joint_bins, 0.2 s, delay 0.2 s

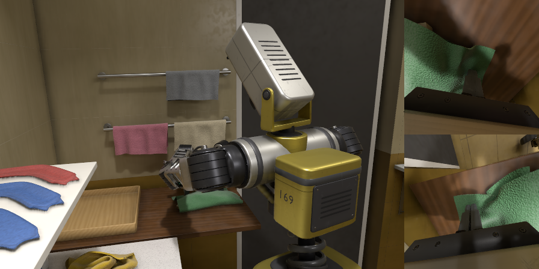R joints 55 4 -40 58 30 -97 -44, 574 -94 15, 11 -2 -99, -96 26 -11, 1. L joints 67 1 -59 40 51 -88 -59, 594 73 15, 6 0 -100, 100 -3 6, 0. Torso joints 413. Base. Camera -528 501 571, 89 -41 -23, -42 -91 -3

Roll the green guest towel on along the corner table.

131 127 129 126 130 124 127 31 131 126 129 123 130 126 125 35 128 128 128 128
